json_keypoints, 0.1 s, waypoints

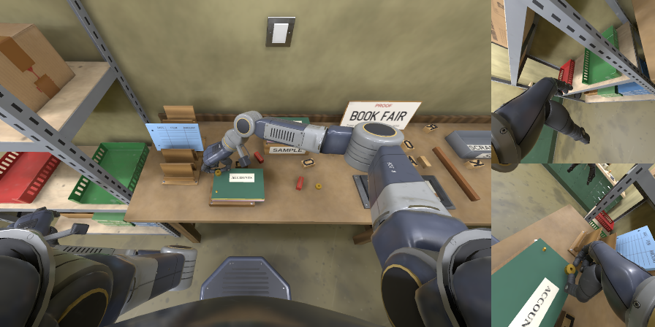R 450 102 58, 0 0 -100, -16 99 0, 8, tips 18 30 107, 18 63 108, 6 44 70, -9 40 63, -21 39 57. L 227 543 85, -7 34 -94, -85 -51 -13, 96, tips 15 12 123, 21 -106 124, 4 -106 125, -13 -107 122, -28 -104 102. Base. Head 0 56. Camera 105 1 628, 56 0 -83, 0 -100 0
{"right": {"points": [450.6, 101.8, 178.2, 452.3, 88.4, 58.2, 447.9, 116.1, 58.3], "thumb": [18.0, 30.2, 106.7], "index": [17.7, 62.8, 108.0], "middle": [6.5, 43.8, 69.6], "ring": [-9.3, 40.1, 63.0], "little": [-21.0, 39.2, 56.8]}, "left": {"points": [235.1, 502.7, 197.2, 178.0, 513.7, 77.3, 276.5, 573.2, 92.0], "thumb": [15.1, 12.0, 123.1], "index": [21.1, -105.7, 124.2], "middle": [4.0, -106.2, 125.3], "ring": [-12.5, -106.9, 121.5], "little": [-28.1, -104.4, 102.2]}, "base": [0.0, 0.0, 0.000], "head": [0.001, 0.977]}

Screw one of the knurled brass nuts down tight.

{"right": {"points": [448.8, 102.4, 178.9, 450.4, 87.4, 58.8, 445.7, 118.5, 59.0], "thumb": [15.9, 28.2, 106.7], "index": [19.7, 66.8, 108.0], "middle": [6.5, 43.8, 68.9], "ring": [-9.4, 40.2, 63.0], "little": [-20.7, 39.2, 56.9]}, "left": {"points": [234.0, 502.2, 197.8, 177.5, 514.1, 77.6, 276.6, 572.4, 92.8]}, "base": [0.5, -0.6, 0.000], "head": [0.000, 0.972]}
